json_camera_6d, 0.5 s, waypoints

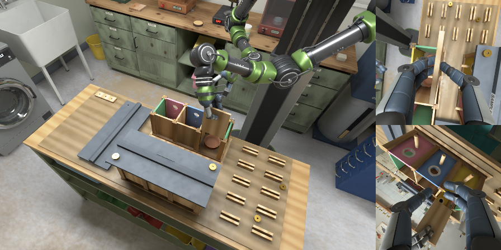R 135 -153 1024, -56 79 24, 79 42 45, 22, tips 0 -20 145, 12 19 147, -12 19 146. L 111 -40 820, 39 63 67, -37 77 -51, 3, tips 0 10 145, 12 -10 147, -12 -10 147. Base. Camera 936, 4 -62 -78
{"right": {"position": [0.135, -0.153, 1.024], "rotation": [-0.252, -0.442, 0.861, 0.791, 0.418, 0.446], "gripper": 0.022, "thumb": [0.000, -0.020, 0.145], "index": [0.012, 0.019, 0.147], "middle": [-0.012, 0.019, 0.146]}, "left": {"position": [0.111, -0.040, 0.820], "rotation": [0.841, 0.049, -0.538, -0.373, 0.774, -0.512], "gripper": 0.003, "thumb": [0.000, 0.010, 0.145], "index": [0.012, -0.010, 0.147], "middle": [-0.012, -0.010, 0.147]}, "base": [0.000, 0.000, 0.000]}

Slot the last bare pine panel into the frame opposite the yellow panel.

{"right": {"position": [0.135, -0.153, 1.024], "rotation": [-0.252, -0.442, 0.861, 0.791, 0.418, 0.446], "gripper": 0.021, "thumb": [0.000, -0.020, 0.145], "index": [0.012, 0.018, 0.146], "middle": [-0.012, 0.019, 0.146]}, "left": {"position": [0.110, -0.032, 0.829], "rotation": [0.845, 0.047, -0.533, -0.361, 0.785, -0.504], "gripper": 0.000, "thumb": [0.000, -0.004, 0.139], "index": [0.012, 0.003, 0.141], "middle": [-0.012, 0.002, 0.142]}, "base": [0.000, 0.000, 0.000]}
